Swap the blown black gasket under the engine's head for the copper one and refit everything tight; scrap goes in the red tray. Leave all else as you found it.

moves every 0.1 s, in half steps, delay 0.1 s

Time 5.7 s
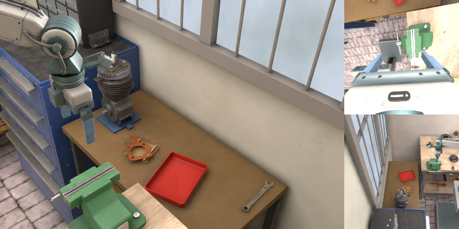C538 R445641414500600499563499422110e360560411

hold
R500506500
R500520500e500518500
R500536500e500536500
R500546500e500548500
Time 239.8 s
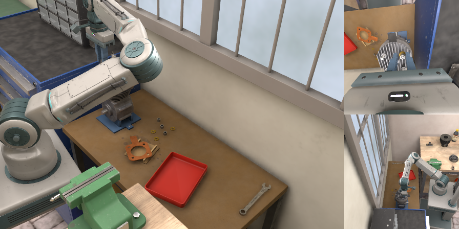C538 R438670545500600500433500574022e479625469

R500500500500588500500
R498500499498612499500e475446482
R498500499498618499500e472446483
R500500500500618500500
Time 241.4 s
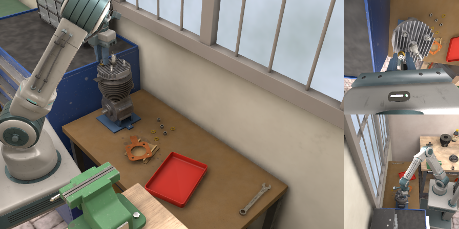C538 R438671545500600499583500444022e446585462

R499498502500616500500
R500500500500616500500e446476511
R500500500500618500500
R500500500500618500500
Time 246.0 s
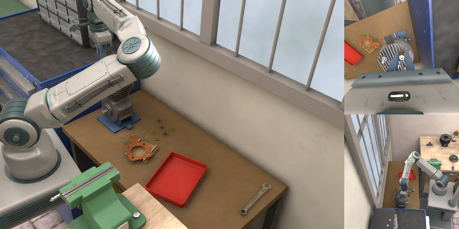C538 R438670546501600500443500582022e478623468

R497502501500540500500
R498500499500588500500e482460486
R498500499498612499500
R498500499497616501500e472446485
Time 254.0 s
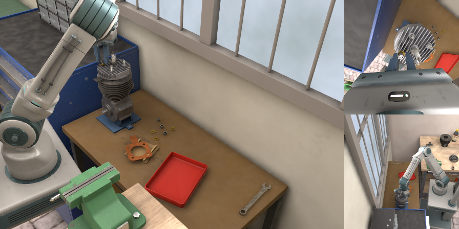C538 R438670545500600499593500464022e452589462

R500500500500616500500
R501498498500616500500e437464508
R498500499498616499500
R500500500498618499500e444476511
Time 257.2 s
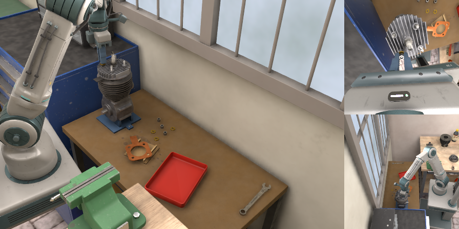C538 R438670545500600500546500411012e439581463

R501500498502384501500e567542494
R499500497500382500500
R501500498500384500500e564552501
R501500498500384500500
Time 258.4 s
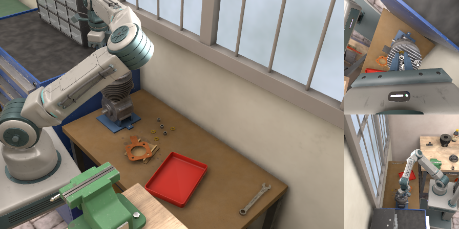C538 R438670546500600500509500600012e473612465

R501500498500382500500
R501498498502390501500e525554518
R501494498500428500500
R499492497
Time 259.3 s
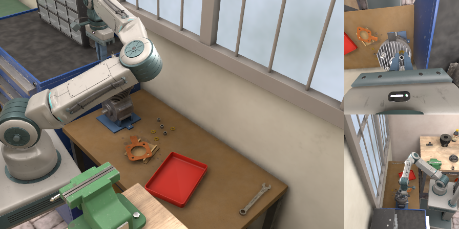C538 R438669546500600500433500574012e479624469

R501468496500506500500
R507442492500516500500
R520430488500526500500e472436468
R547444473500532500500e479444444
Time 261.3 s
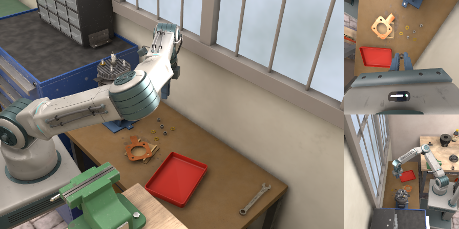C538 R496688511500600499535501594012e478623426

R506610496501534498500e517540500
R503610499501532498500e519544505
R500610500500530500500e520548510
R500610500500530500500e519548512
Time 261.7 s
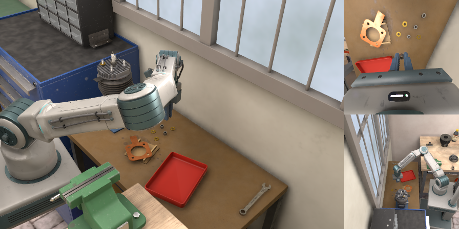C538 R498708510500600500554500584012e482632426

R500606500500530500500e518550514
R500590500500524500500e515544510
R500572500500516500500e512538509
R500550500
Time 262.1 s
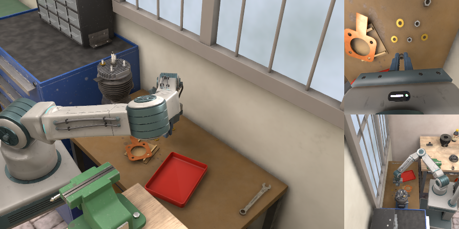C538 R498731510500600500570500571012e485642428

R500534500
R500518500
R500508500
hold
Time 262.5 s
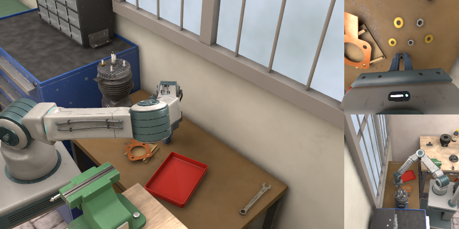C538 R498737510500600500572500570012e486646430

R500500500
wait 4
R500502500
R500506500
R500508500
R500500500
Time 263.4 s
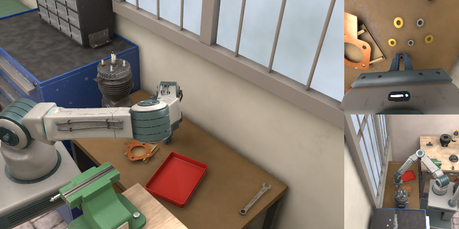C538 R498738510500600500572500570012e487646430

hold
hold
hold
hold
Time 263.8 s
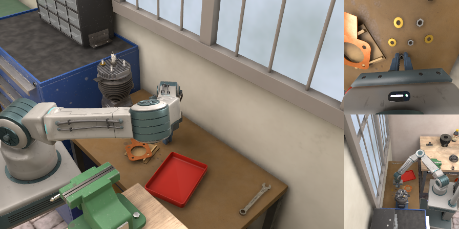C538 R498738510500600500572500570012e487646430

hold
R500500500500500500514
hold
hold
hold
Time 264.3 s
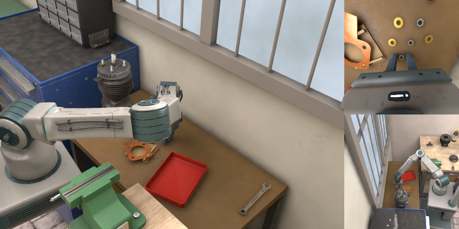C538 R498738510500600500572500570026e487646430

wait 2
R500484500
R500464500
R500436500
R500414500e485454483
R498398499e482452485
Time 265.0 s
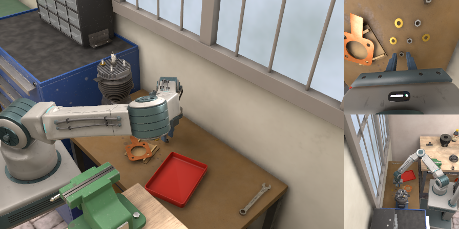C538 R498733510500600500572500570026e485641429

R498392499e479446483
R500388500500500500500e476440491
R500386500e475442492
R500388500e474446494
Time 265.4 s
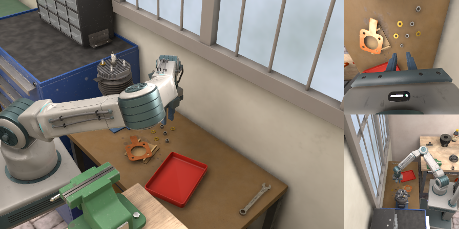C538 R498709510500600500572500570026e481630426

R500388500e474450494
R500388500e475452499
R500388500e476454501
R500390500e474456505
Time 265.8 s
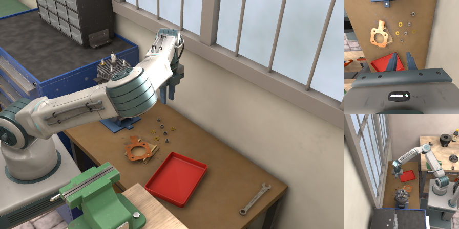C538 R498686510500600500572500570026e476619425

R500390500e474458507
R495390502e474458511
R486396508500504500506e475456516
R464420520500526500500e470452523
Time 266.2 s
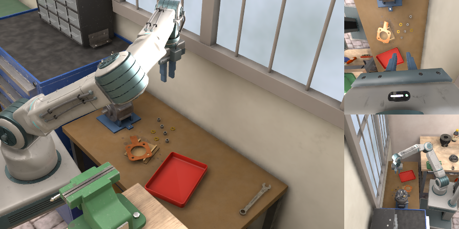C538 R498663510500600500572500569026e471611427

R441448535500550500500e463448529
R419476548497566501500e458444535
R408494554499574502500e454442540
R404502555499578502500e449442542
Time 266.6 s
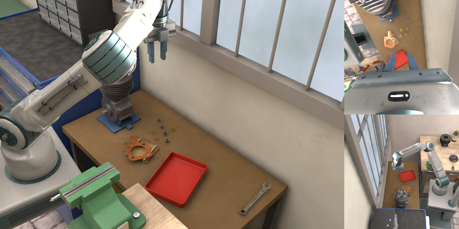C538 R489651515500600500586499551032e463600432

R401502556500578500500e443444547
R401500556500578500500e439444551
R401500556499578502500e436448554
R403498557499578502500e433452556
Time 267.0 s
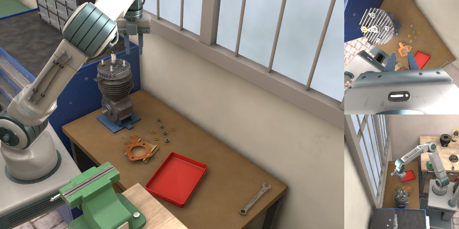C538 R467651528501600500600499493032e452588442

R404502555499578502500e431458557
R406506554500578500500e431464555
R416518549500574500500e442474550
R438544538502554501500e471490542
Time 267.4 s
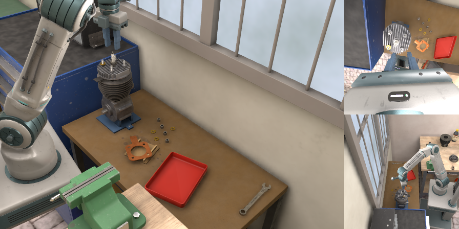C538 R447651540500600499581499441032e438579453

R461572523502528501500e501504535
R483578511502510501500e518512524
R495568502e522514519
R498546499
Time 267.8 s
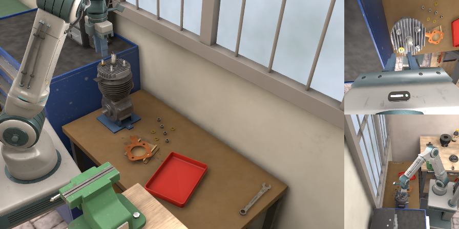C538 R438663545500600500563500423032e435579461

R501526498500500500500
R500512500
R500506500
hold
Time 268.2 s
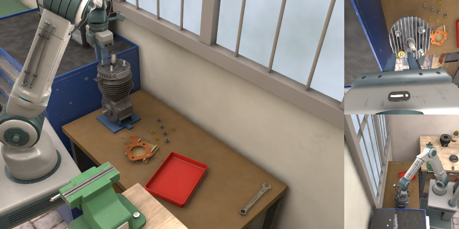C538 R438670545500600500563500423032e438580463

hold
hold
R500504500
R502508501
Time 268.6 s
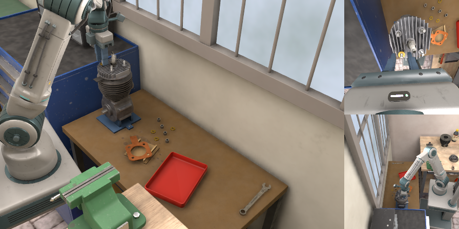C538 R438671545500600500563500423032e438580463

R502512501
R501510498
R501506498
hold
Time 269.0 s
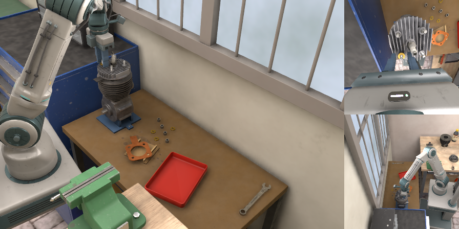C538 R438673545500600500563500423032e438581464

hold
R500500500500500500486
hold
hold
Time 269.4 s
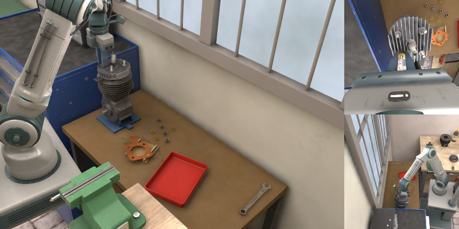C538 R438673545500600500563500423020e439581464

hold
R500500500500500500497
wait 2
R500486500
R500472500
R500456500
R501448498499498502500
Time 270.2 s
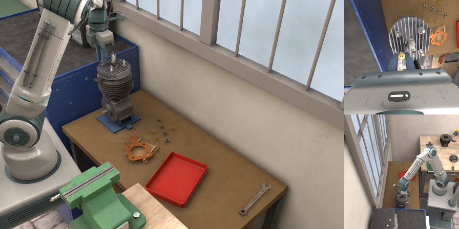C538 R438669545500600500563500423020e437580463

R507428494499496502500e483490476
R518416486500494500500e482488469
R545432468500494500500e486490458
R569460450500494500500e495494451
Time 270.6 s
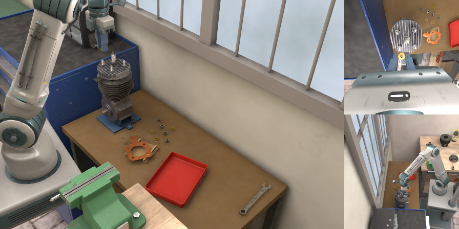C538 R440654543500600500566500425020e434578458

R587484437500494500500e508500447
R591494432500494500500e514504448
R590500434500494500500e519508452
R590502434e520512454
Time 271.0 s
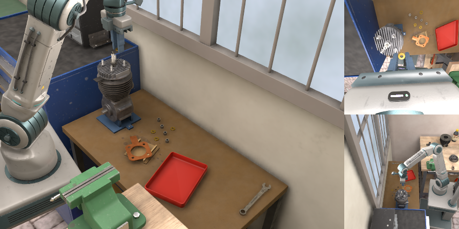C538 R457651531500600500569501427020e434577448

R590500434498496499500e524514456
R591500432498494499500e525518458
R590500434501494498500e527520459
R590500434501494498500
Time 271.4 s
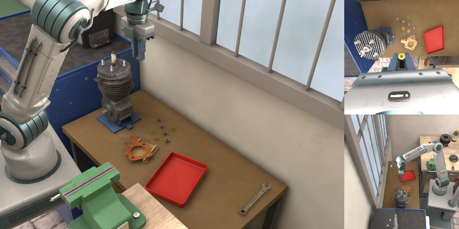C538 R476651517499600500571500430020e439580439

R590500434
R587508437500494500500
R575534445500494500500e538530470
R557564458498494499500e541534473
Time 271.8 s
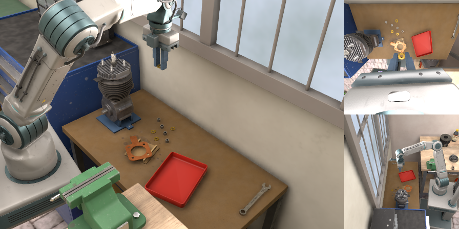C538 R494652504500600500574501433020e444585431

R533592476498494499500e539532483
R511606494500494500500e535530492
R500610500501494498500e536530497
R500610500501496498500e537532499
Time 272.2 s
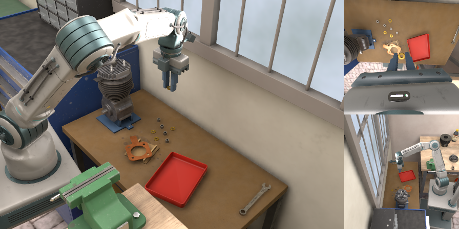C538 R500668499499600500576501436020e453592427

R500610500500496500500e540534503
R500610500500494500500e543538506
R500610500e545542507
R498610499501496498500e544546509
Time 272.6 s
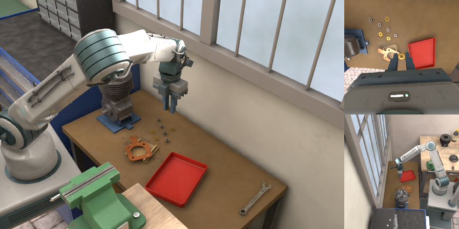C538 R500694499500600500579500439020e461599428

R497610501500494500500e544548513
R500610500500494500500e543552517
R502608501500496500500e542554519
R500604500501496498500e540556518
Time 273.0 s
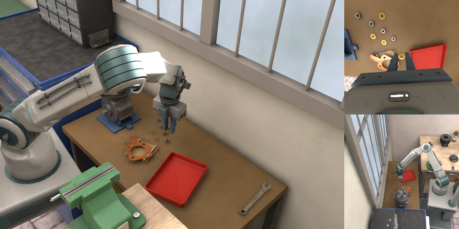C538 R499717499500600500581500442020e471609431

R500588500501496498500
R500572500
R500550500500498500500
R500534500
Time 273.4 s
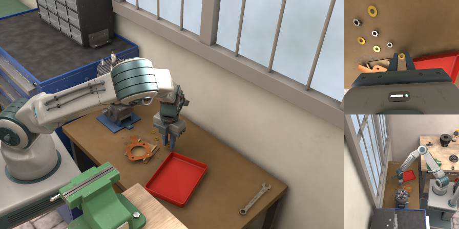C538 R499733500500600500583500444020e478619434

R501518498500500500500
R500508500
R500502500
hold
hold
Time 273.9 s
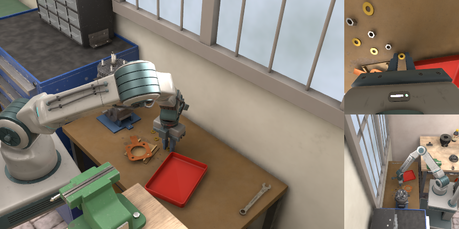C538 R499738499500600500583500444020e479622436

R500500500
hold
hold
hold
R500500500500500500512
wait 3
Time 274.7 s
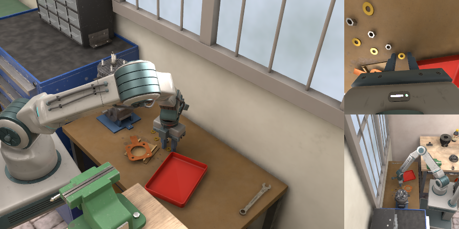C538 R499738499500600500583500444032e479622436

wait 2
R500484500
R500464500
R500434500500496500500
R500410500500494500500e468454477
R500392500500494500500e462448472
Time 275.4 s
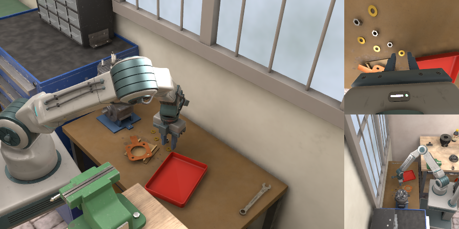C538 R499731499500600500583500445032e477617434

R498388499500494500500e457446473
R500388500500494500500e457448479
R500388500500494500500e456452481
R497386501500494500500e456454485
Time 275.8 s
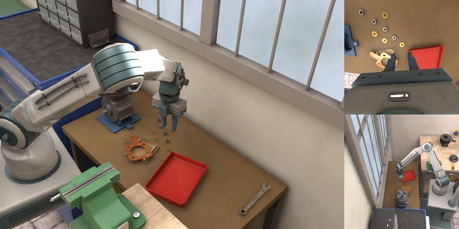C538 R499708499500600500586500448032e468606429

R493386506499494502500
R487388512499492502500
R480392518500492500500
R471396525500492500500e463466507
